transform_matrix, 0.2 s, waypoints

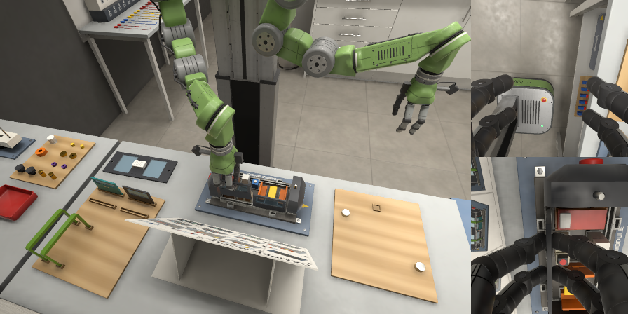R 476 98 141, -1 4 -100, -100 -1 1, 0, tips 19 -8 146, 18 8 146, -18 7 146, -18 -8 146. L 150 590 199, 0 0 -100, 100 5 0, 69, tips 18 43 147, 18 -42 146, -18 -42 147, -18 42 146. Base. Camera 909 287 776, -63 -23 -74, -28 96 -6
right matrix: 0.013 -1.000 -0.013 0.476 -0.999 -0.014 0.041 0.098 -0.041 0.013 -0.999 0.141; gripper: 0.000; thumb: 0.019 -0.008 0.146; index: 0.018 0.008 0.146; middle: -0.018 0.007 0.146; ring: -0.018 -0.008 0.146
left matrix: -0.048 0.999 0.004 0.150 0.999 0.048 0.003 0.590 0.003 0.004 -1.000 0.199; gripper: 0.069; thumb: 0.018 0.043 0.147; index: 0.018 -0.042 0.146; middle: -0.018 -0.042 0.147; ring: -0.018 0.042 0.146
base: 0.000 0.000 0.000

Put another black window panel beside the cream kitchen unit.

right matrix: 0.013 -1.000 -0.007 0.477 -0.999 -0.013 0.049 0.096 -0.049 0.006 -0.999 0.123; thumb: 0.018 0.004 0.140; index: 0.018 -0.010 0.137; middle: -0.018 -0.011 0.137; ring: -0.018 0.010 0.137
left matrix: -0.048 0.999 0.004 0.150 0.999 0.048 0.004 0.590 0.004 0.004 -1.000 0.199; index: 0.018 -0.043 0.146; middle: -0.018 -0.043 0.147; ring: -0.018 0.043 0.146
